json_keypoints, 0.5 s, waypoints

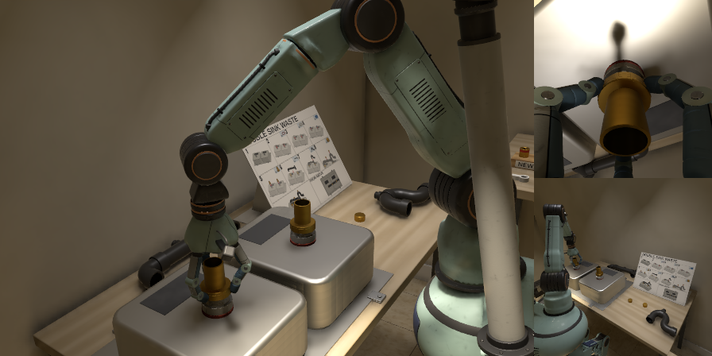R 373 258 176, 0 1 -100, 95 30 0, 49, tips 0 -31 146, 29 17 146, -28 17 146. Base. Camera -51 947 725, 38 -84 -39, -92 -39 -5
{"arm": {"points": [373.6, 256.9, 296.4, 340.5, 247.5, 176.4, 406.3, 268.1, 176.4], "thumb": [0.0, -31.1, 145.8], "index": [29.3, 16.7, 145.5], "middle": [-27.6, 17.2, 145.6]}, "base": [0.0, 0.0, 0.000]}

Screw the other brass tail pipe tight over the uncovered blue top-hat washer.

{"arm": {"points": [372.4, 257.0, 293.1, 355.1, 278.8, 173.3, 389.8, 237.0, 173.0], "thumb": [0.0, -0.9, 131.8], "index": [-7.8, -5.1, 122.6], "middle": [7.4, -7.2, 122.7]}, "base": [-0.2, 0.0, 0.000]}
